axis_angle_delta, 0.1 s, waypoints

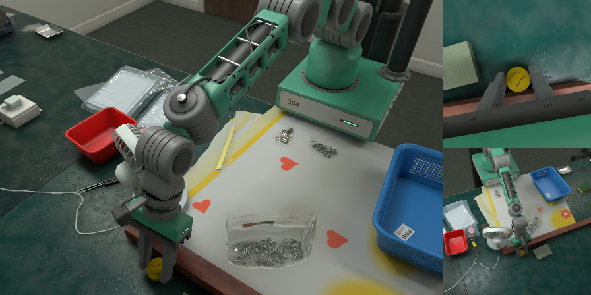R 777 -56 26, 29 1 -96, 4 -100 0, 42. Camera 995 249 681, -60 -41 -69, -56 83 -1

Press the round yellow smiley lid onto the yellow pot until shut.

position: -0.1 0.0 -0.3; rotation: -0.20 0.75 0.63 0.5; gripper: 5.1
